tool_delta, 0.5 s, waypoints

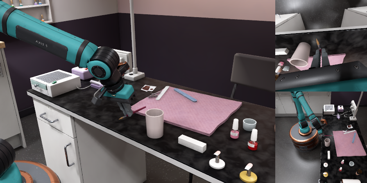R -56 446 897, 28 92 27, -82 8 57, 6. Camera 529, -2 38 93, 100 5 0

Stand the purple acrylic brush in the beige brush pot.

R467439436510543439494
